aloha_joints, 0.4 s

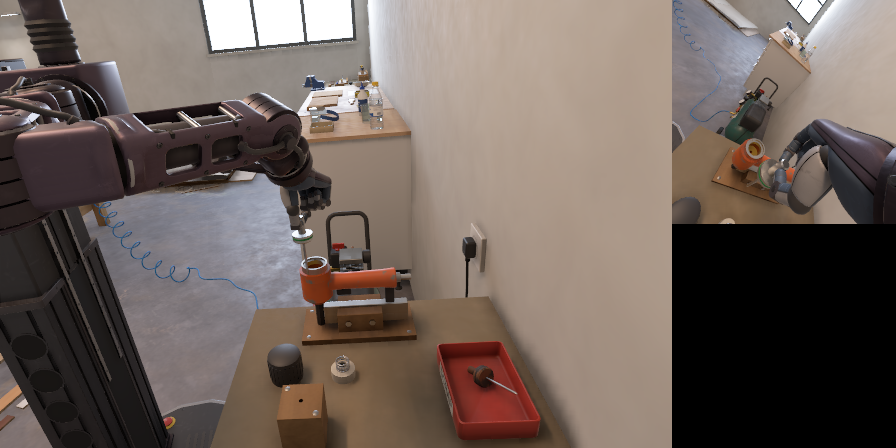R joints 92 78 -95 116 109 -54 -34, 415 -225 262, 1 2 -100, 42 91 2, 3, tips 14 26 91, 16 45 93, 6 38 52, -8 35 47, -18 35 43. Torso joints 721. Base. Camera 398 -809 524, 10 90 -41, 98 -15 -9
[1.613, 1.360, -1.665, 2.029, 1.907, -0.939, -0.594, 0.03, 0.014, 0.026, 0.091, 0.016, 0.045, 0.093, 0.006, 0.038, 0.052, -0.008, 0.035, 0.047, -0.018, 0.035, 0.043, 0.721, 0.000, 0.000, 0.000]

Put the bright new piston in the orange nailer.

[1.562, 1.147, -1.655, 2.024, 1.833, -0.870, -0.493, 0.00, 0.017, 0.044, 0.081, 0.020, 0.027, 0.079, 0.006, 0.038, 0.052, -0.008, 0.035, 0.048, -0.018, 0.035, 0.043, 0.721, 0.000, 0.000, 0.000]
